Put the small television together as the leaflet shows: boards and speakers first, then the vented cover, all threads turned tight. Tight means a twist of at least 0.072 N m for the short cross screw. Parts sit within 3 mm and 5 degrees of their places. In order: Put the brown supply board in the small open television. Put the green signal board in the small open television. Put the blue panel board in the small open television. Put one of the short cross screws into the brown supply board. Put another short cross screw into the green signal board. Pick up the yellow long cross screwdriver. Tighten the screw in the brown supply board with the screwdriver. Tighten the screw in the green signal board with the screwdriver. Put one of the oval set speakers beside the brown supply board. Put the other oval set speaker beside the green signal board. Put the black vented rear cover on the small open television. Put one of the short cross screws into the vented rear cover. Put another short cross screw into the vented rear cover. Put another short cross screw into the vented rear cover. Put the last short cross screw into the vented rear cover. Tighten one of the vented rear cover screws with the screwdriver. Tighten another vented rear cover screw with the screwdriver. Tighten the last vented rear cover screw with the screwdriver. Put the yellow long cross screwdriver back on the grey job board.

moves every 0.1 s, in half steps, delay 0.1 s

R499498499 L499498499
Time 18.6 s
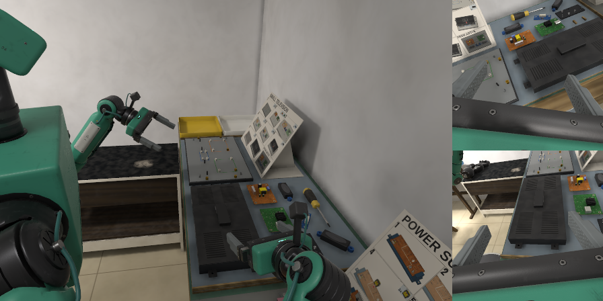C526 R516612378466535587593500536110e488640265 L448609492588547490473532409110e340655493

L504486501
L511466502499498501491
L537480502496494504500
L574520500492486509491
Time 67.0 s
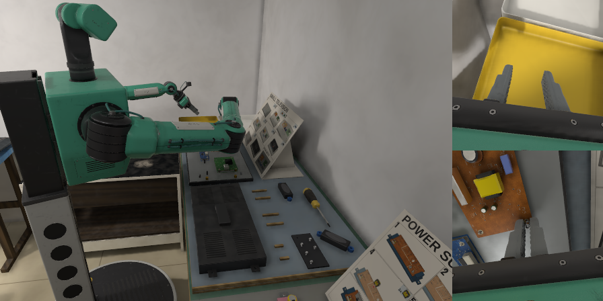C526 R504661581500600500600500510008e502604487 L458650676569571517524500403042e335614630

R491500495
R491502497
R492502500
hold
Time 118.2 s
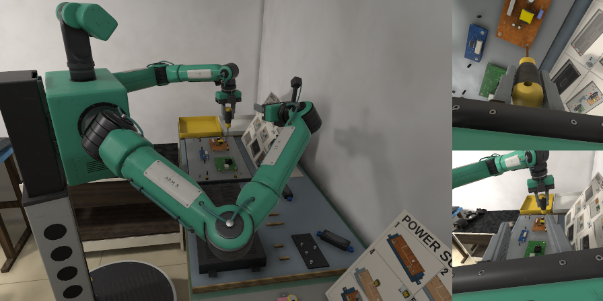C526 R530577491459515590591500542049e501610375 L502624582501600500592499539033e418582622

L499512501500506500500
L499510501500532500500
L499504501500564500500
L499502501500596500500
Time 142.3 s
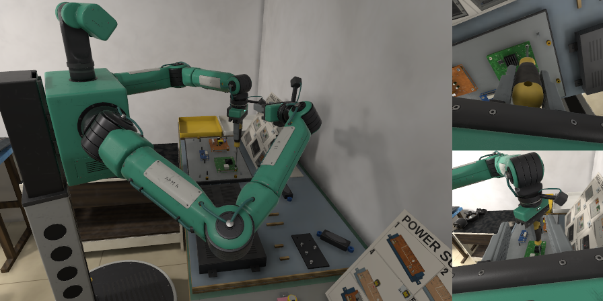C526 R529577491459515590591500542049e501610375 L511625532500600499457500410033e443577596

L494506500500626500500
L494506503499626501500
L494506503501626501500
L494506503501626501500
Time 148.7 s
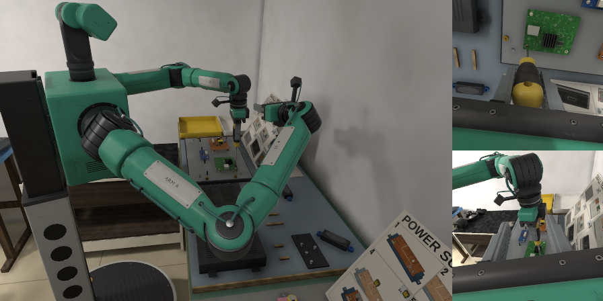C526 R529577491459515590591500542049e501611376 L510625533500600500494500600033e443578596

L499490501500474500500
L497492500501436499500
L496496499501404499500
L496496499500386500500
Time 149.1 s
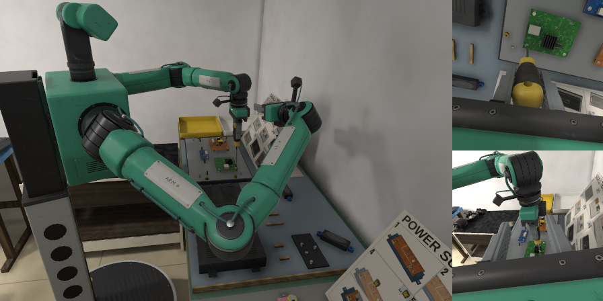C526 R530577491459515590591500542049e501611375 L510624533500600501469499595033e443577596

L499498499497378500500
L500498500499376499500
L499498501500376500500
L497498500500376500500
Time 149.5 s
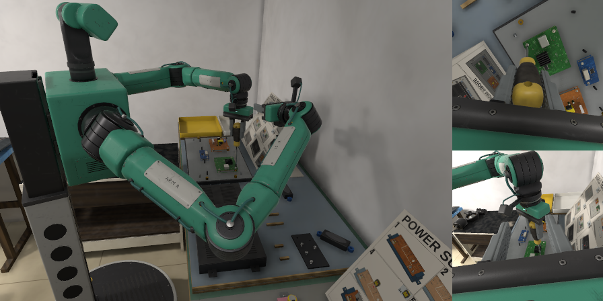C526 R530578491459515590591500542049e501611375 L511624532499600500407499536033e443577596

L497498500499376499500
L499498501499376499500
L499496501500376500500
L499496501500376500500
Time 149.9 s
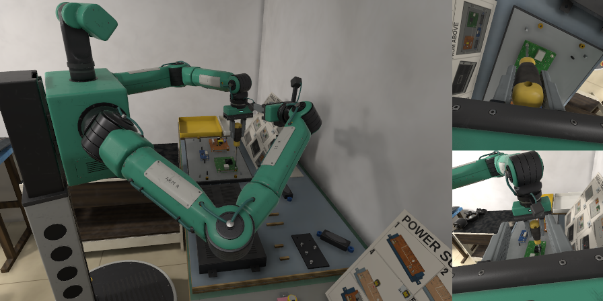C526 R529577491459515590591500542049e501611375 L511624532500600499413499450033e443576596

L499498501500376500500
L499498501500376500500
L497498503500376500500
L497498503500376500500
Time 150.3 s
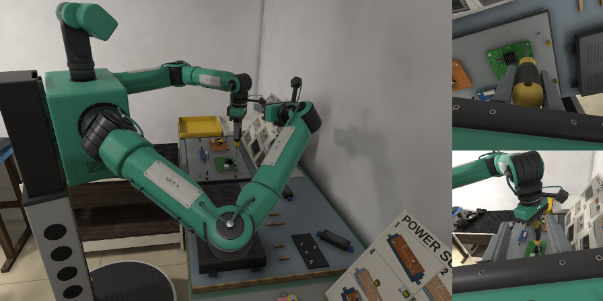C526 R530577491459515590591500542049e501611375 L511624532500600499484499401033e443575596

L497498503500376500500e499488499
Re502500504 L497496503500376500500
L496496502500376500500e503496497
L496496502500376500500
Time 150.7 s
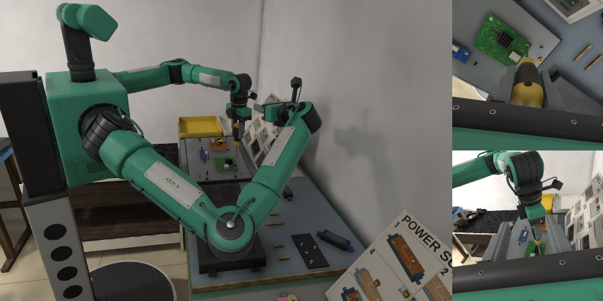C526 R530577491459514590591500542049e502611376 L511624533500600500567500426033e443573596

L493502502500374500500
L496498502500382500500
L496498502500426500500
L497496500500472500500
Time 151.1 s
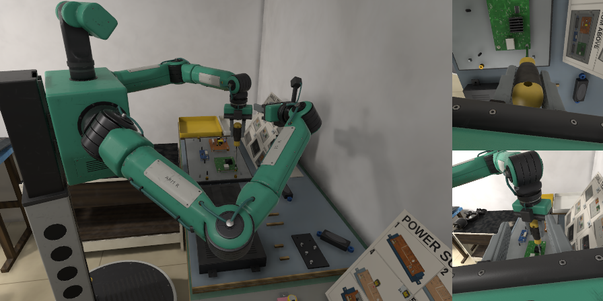C526 R530578491459515590591500542049e501610375 L511624533500600500600500502033e443573596

hold
hold
L496506502
L496512502500506500500
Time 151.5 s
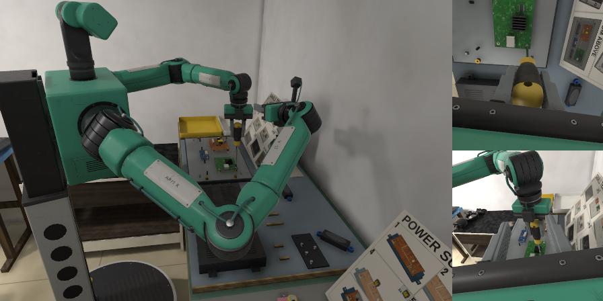C526 R530578491459514590591500542049e501610375 L511624533500600501600500507033e443572596

L496510502500532500500
L497504500500564500500
L499504501500596500500
L500504500500616500500
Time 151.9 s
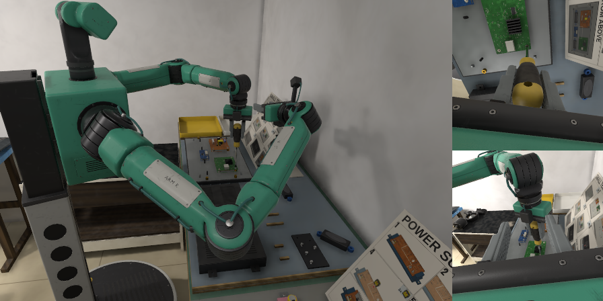C526 R529577491459515590591500542049e501610375 L511625533501600500597500476033e443573597

L499504499500624500500
L497504497500626500500
L496504499500626500500
L496506499500626500500
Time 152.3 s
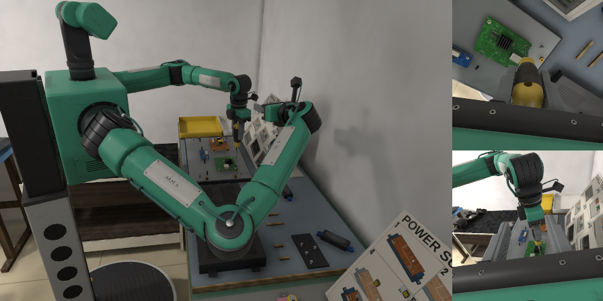C526 R529578491459514590591500542049e501610375 L511625533501600500543500410033e443574596

L496506499500626500500
L496506499499626501500
L496506499500626503500
L494506500501626501500
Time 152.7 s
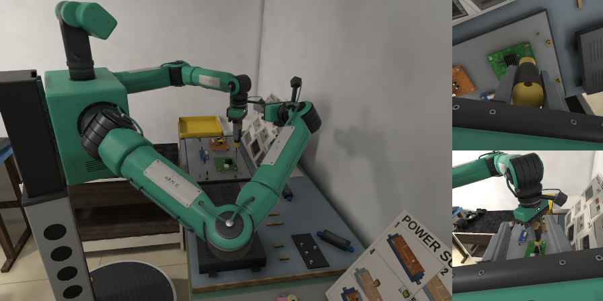C526 R529577491459515590591500542049e501610375 L511625532500600499457500410033e443575596

L494506500500626500500
L493506502499626501500
L493506502501626501500
L493506502501624501500
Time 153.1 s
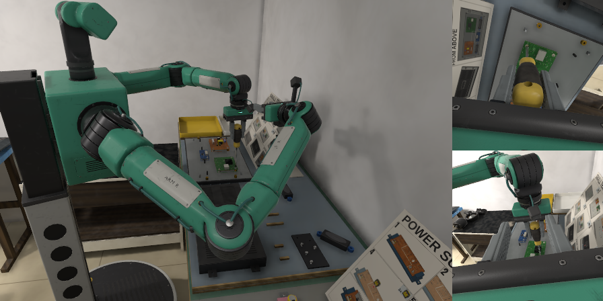C526 R529577491459515590591500542049e501610375 L511625532500600499402500478033e443576596

L494506503501626501500
L494506503501626501500
L496506504501626501500
L496506504501624501500
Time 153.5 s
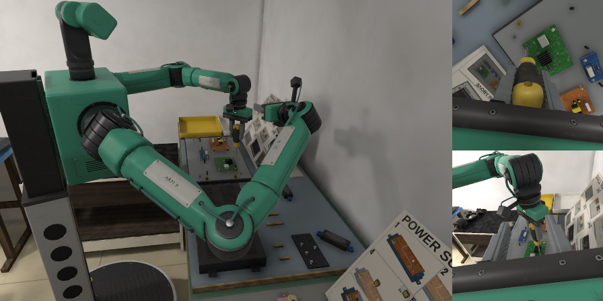C526 R529577491459514590591500542049e501610375 L510625532500600500422500562033e443577596

L496506504500626500500
L496504504500618500500
L497498503500576500500
L496492502501524501500
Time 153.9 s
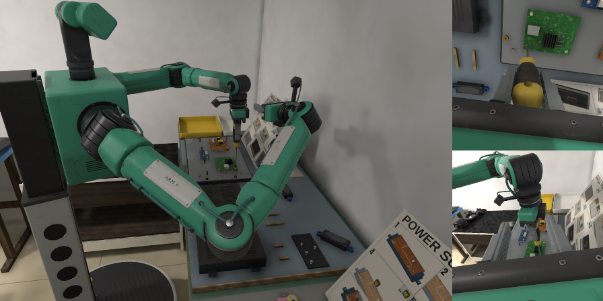C526 R529577491459515590591500542049e501610375 L510625533500600500494500600033e443577597

L497490500501474501500
L496492499501436499500
L496496499501406499500
L497498500500386500500
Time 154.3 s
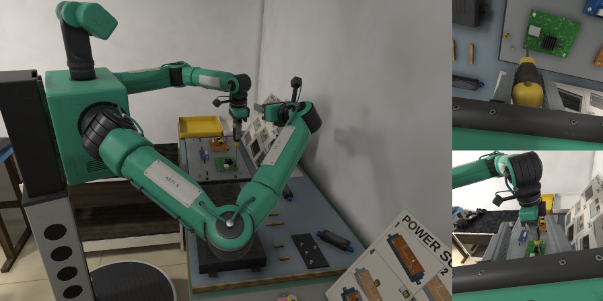C526 R530577491459514590591500542049e501610375 L510624532500600501469499595033e443576596

L499498499497378500500
L499498499499376499500
L499496499500376500500
L499496499500376500500
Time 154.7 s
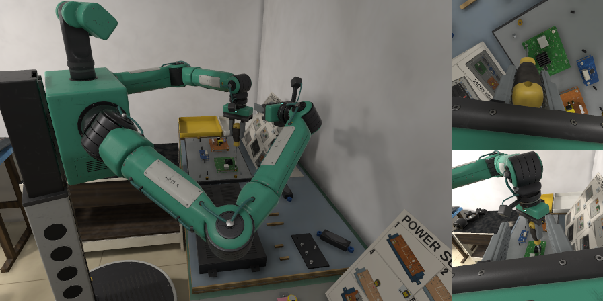C526 R530578491459515590591500542049e501610375 L510624532499600500407499537033e443576596

L500498500499376499500
L500498503499376499500
L499498504500376500500
L499498501500376500500e500488497
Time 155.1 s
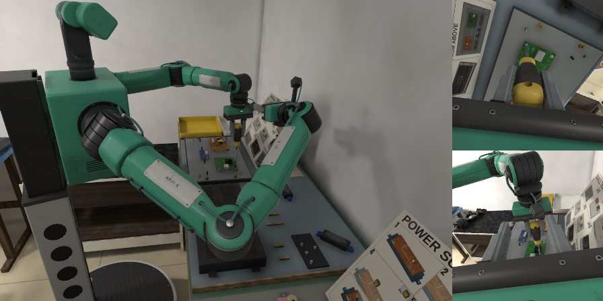C526 R530578491459515590591500542049e501610375 L511624532500600499413499450033e443576596

L499498501500376500500
L499496501500376500500
L497496503500374500500
L497498503500376500500
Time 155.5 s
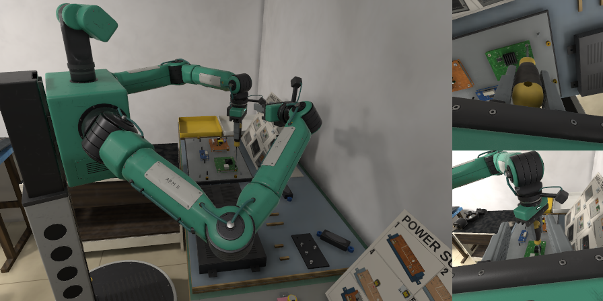C526 R530577491459515590591500542049e502611376 L511624532500600499485499401033e443573596

L496498504500376500500
L497498503500376500500
L497498503500376500500
L496498502500376500500
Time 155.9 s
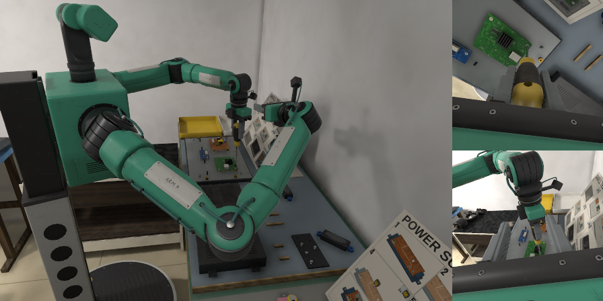C526 R529577491459515590591500542049e502611376 L511624533501600500568499426033e443572596

L494498503500376500500
L493496502500384500500
L496496502500426500500
L497496500500472500500
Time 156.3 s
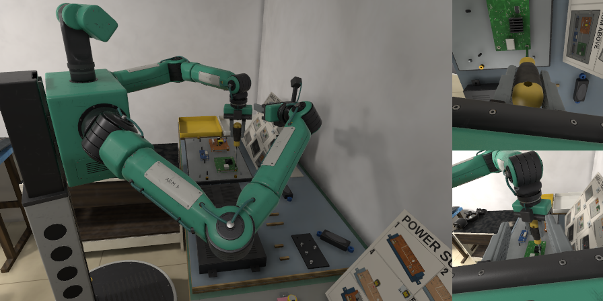C526 R530577491459514590591500542049e502611376 L511624533500600501600500501033e442570596

L497498500
hold
hold
L497506500500498500500
L497512500500504500500
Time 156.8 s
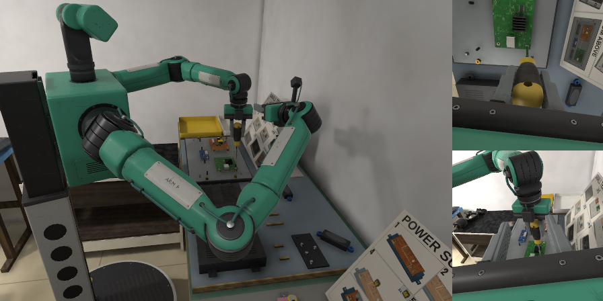C526 R530578491459515590591500542049e502611376 L511624533500600501600500506033e443570596

L499510501500532500500
L499504501499566499500
L499504501500596500500
L499504499500616500500
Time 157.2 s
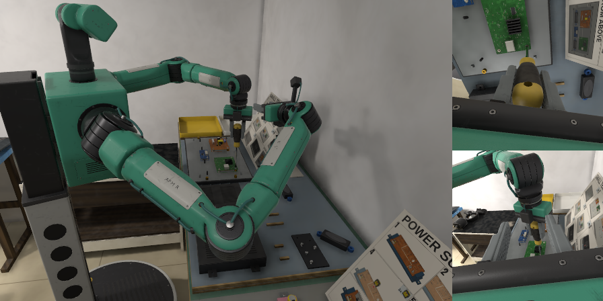C526 R529577491459515590591500542049e502611376 L511626533500600500597500476033e443571596

L499504499500624500500
L499506499500624500500
L496506499500626500500
L496506499500626500500
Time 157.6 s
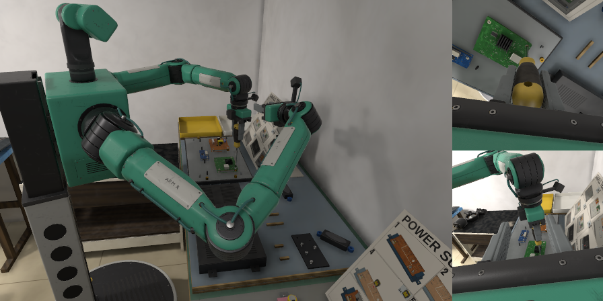C526 R529577491459514590591500542049e502611376 L511626533500600500544500410033e443573596

L496506499500626500500
L496506499499624501500
L494506500499626501500
L494506500500626500500
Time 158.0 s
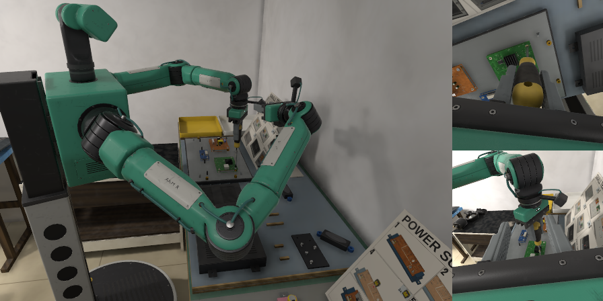C526 R529578491459515590591500542049e502611376 L511626532500600500457500410033e443574596

L494506500500626500500
L494506500500626500500
L494506503501626501500
L494506503501626501500
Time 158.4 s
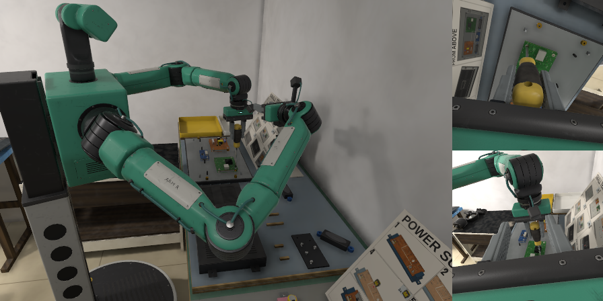C526 R529577491459515590591500542049e502611376 L511626532500600500402500478033e443576596

L494506503501624501500
L494506503501626501500
L496506504500626500500
L496506504500626500500
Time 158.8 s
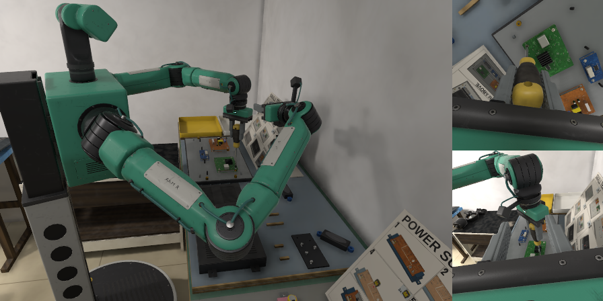C526 R529577491459515590591500542049e502611376 L510626532500600500422500562033e443576596

L496506504500626500500
L496504504501618501500
L497498503501576501500
L497492503500526500500
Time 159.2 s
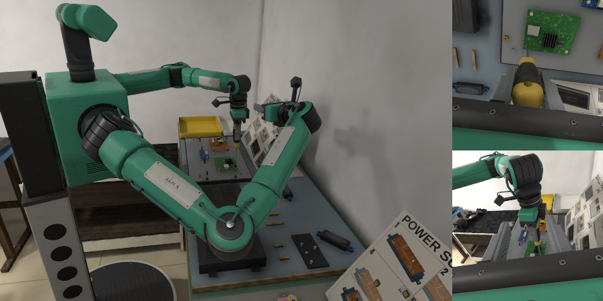C526 R529577491459514590591500542049e502611376 L510626533499600500494500600033e443577596

L496490502501472499500
L496492499501434499500
L497496497500404500500
L497496497500388500500e503492497
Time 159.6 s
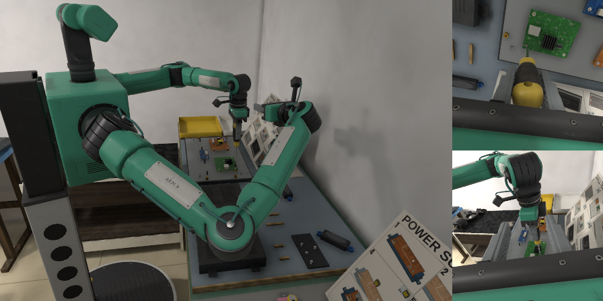C526 R529577491459515590591500542049e502611376 L510625533500600501468499595033e443576596

Re500496503 L497498500500378500500
L497498500499376499500e503496497
L497502500499376499500
L500496500499376499500
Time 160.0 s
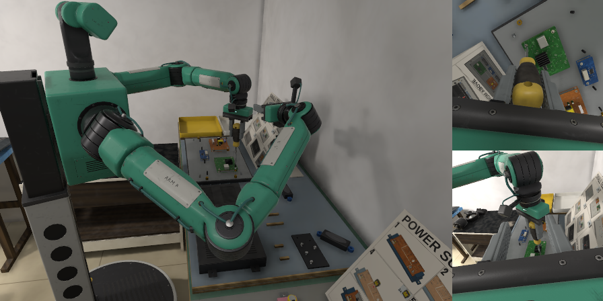C526 R529578491459515590591500542049e501610375 L510624532499600500407499537033e443576596

L500498500500376500500
L500496500500376500500
L500496500500376500500
L499498501499376499500
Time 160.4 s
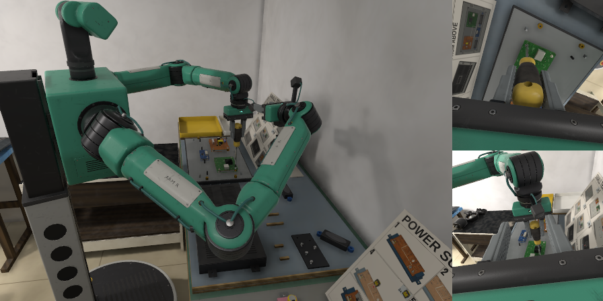C526 R530578491459514590591500542049e501610375 L511625532499600499413499450033e444575596

L497498503499376499500
L497498503500376500500
L499496504500376500500e500486497
L499498501500376500500
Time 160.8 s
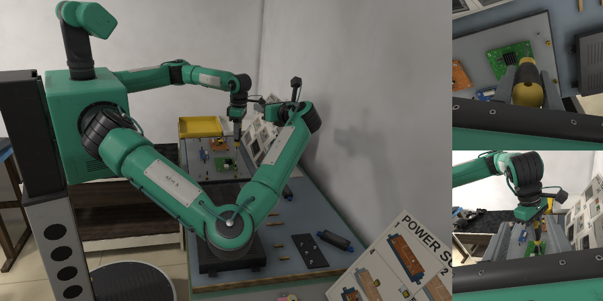C526 R529577491459515590591500542049e501610375 L511625532500600499484499401033e443574596

L497498503500376500500
L497496503500376500500
L496498504500374500500
L494498503500374500500
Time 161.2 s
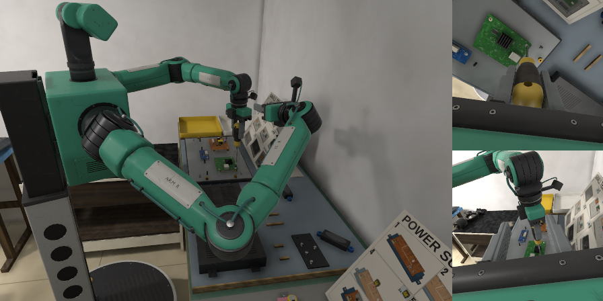C526 R530577491459515590591500542049e501610375 L511624533501600500567499426033e443571596

L496498502500376500500
L496496502500384500500
L496498502500426500500
L496498502500472500500
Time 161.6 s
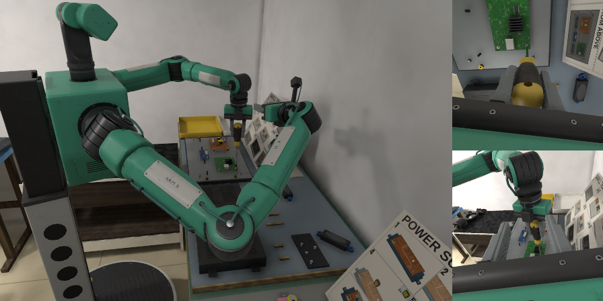C526 R530577491459514590591500542049e501611375 L511625533500600501600500502033e443569596

hold
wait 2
L496498499
L496504499
L497510500499504499500
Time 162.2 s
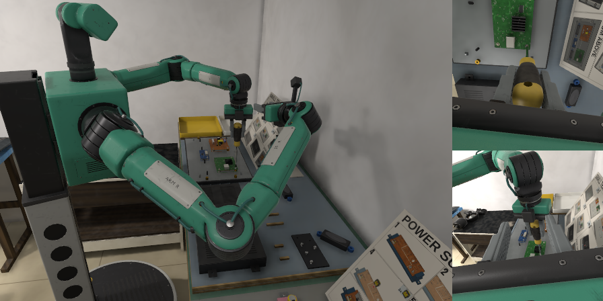C526 R530578491459514590591500542049e501611375 L511625533500600501600500506033e443569596

L497510500500526500500
L497504500500554500500
L497504500500586500500
L499504501500610500500
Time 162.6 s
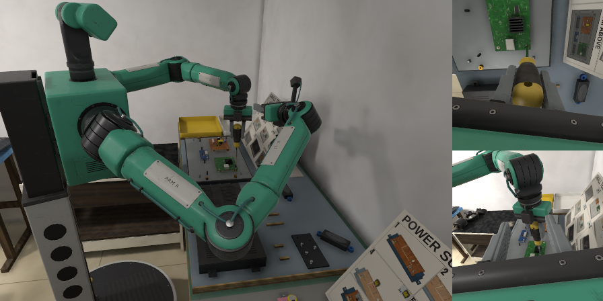C526 R529577491459515590591500542049e501610375 L511626533501600501599500488033e443570596

L500504500500620500500
L499504499500622500500
L499504499500622500500
L496504499500624500500
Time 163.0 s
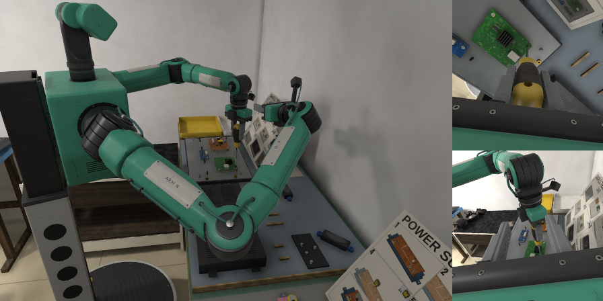C526 R529578491459515590591500542049e501611375 L511626533500600500559500419033e443572596

L496504499500624500500
L496504499500622500500
L496504499499622501500
L494506500499618501500
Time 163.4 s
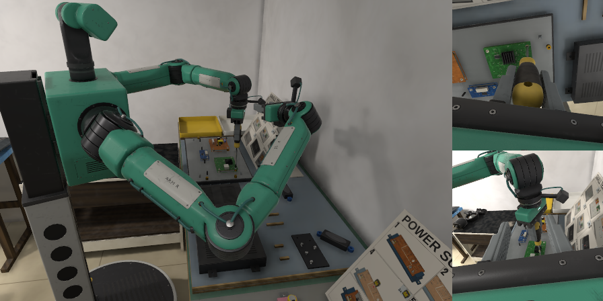C526 R529577491459515590591500542049e501611375 L511626532500600500476500403033e443574596

L494506500500592500500
L499498501500472500500
L499498501
hold
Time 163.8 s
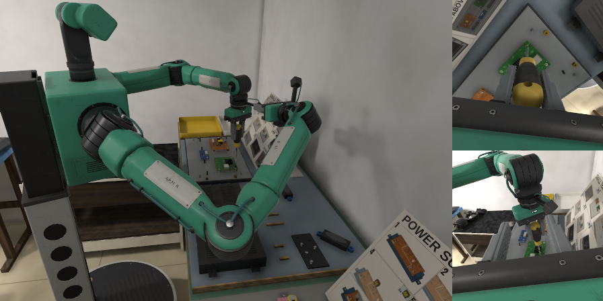C526 R529577491459515590591500542049e501611375 L511626532500600500437500422033e443574596

hold
hold
L496500502
L497502500500504500500
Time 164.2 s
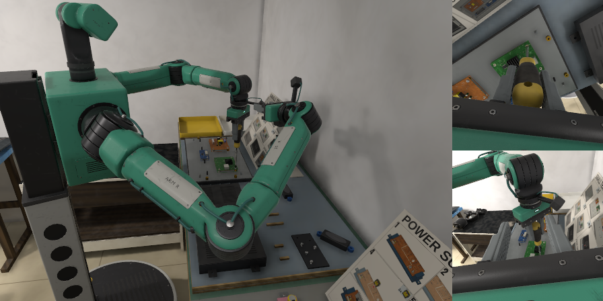C526 R529577491459515590591500542049e501611375 L511626532500600500448500414033e443574596

L497504500500528500500
L497504500500550500500
L496504502500546500500
L497504500500530500500
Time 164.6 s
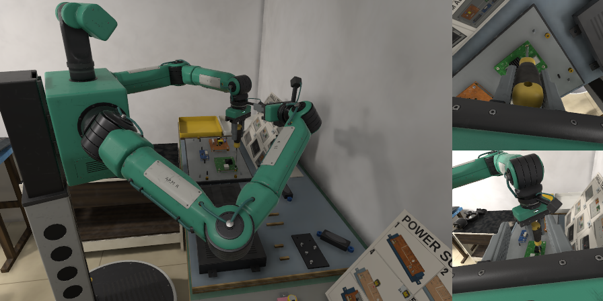C526 R529577491459515590591500542049e501611375 L511626532500600500434500425033e443574596

hold
hold
hold
R499478499496502502500 L496500502500498500500
